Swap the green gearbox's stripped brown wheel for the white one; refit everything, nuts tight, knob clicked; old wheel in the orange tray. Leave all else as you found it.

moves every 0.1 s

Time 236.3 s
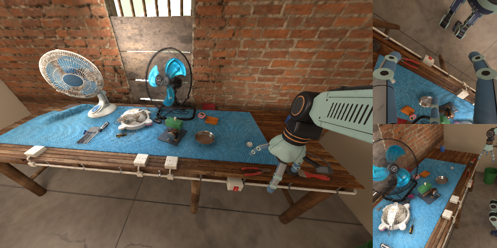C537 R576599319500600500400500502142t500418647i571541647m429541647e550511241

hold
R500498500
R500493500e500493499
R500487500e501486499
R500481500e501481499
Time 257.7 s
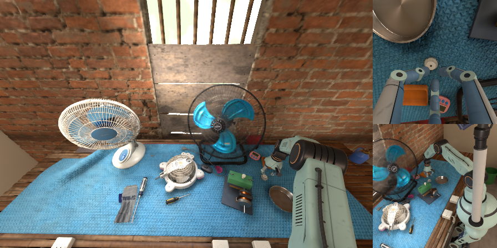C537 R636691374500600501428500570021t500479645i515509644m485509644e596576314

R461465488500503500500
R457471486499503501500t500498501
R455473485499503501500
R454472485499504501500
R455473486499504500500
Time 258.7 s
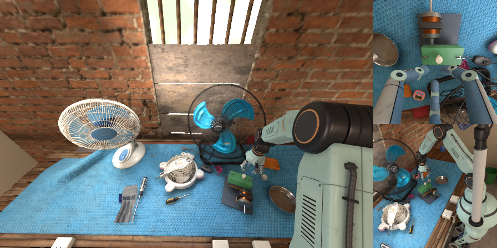C537 R589659358501600501437500578030t500477647i520512647m480512646e569537299

R490494497
R497498499
R500500500499500500500
hold
hold
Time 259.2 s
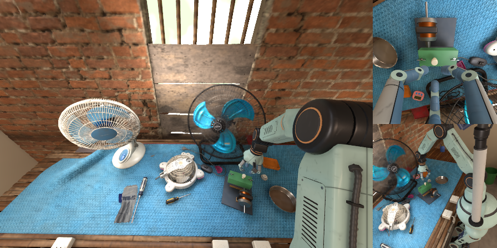C537 R586657357500600500438500578030t500477647i520512647m480512646e567535298

R500508500
R501516499
R500520499
R500521500
R500521500
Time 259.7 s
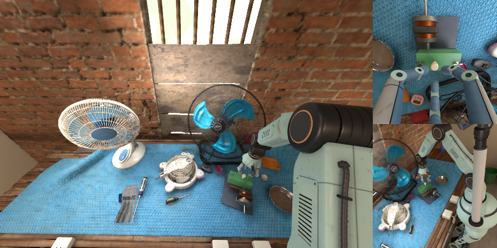C537 R586665357500600500438500578030t500477647i520512647m480512646e568539302

R500521500
R500519500
R500515500
R500508500
hold
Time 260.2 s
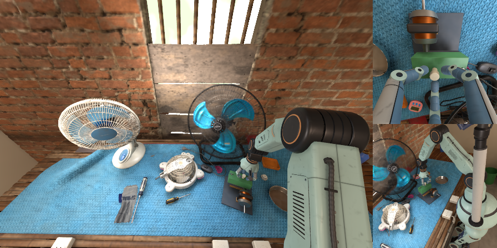C537 R586674357500600500438500578030t500477647i520512647m480512646e570544306

hold
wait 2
Rt500505500i496498500m504498500
hold
Rt500505500i496497500m504498500
Rt500505500i496497500m504497500
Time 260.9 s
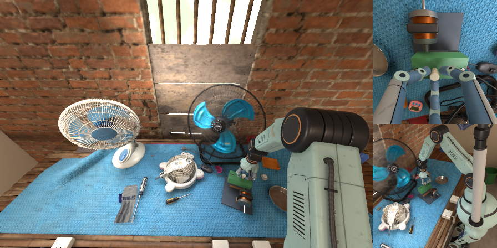C537 R586674357500600500438500578021t500482647i516509647m483510647e570544306

Rt500505500i496497500m504497500
Rt500501500i495498500m504497500
Ri499500500m505498500
Rt500508497i492495496m508496496
Rt500520490i479488486m521488486
Rt500528484i469482476m530483476
Rt500526484m529483477
Ri470482476m529483477
Rt500526484m529482476
Rt500527483i468481474m531482474
Rt500528482i468481473m531481473
R499497500t500528481i467480471m532481472
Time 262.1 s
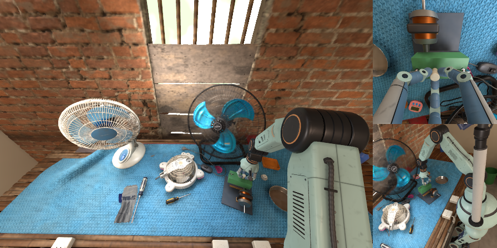C537 R586674357500600500438500578013t500485646i513507646m488507646e570544306

R500492500
R500487500
R500485500
R495485501
R486486503
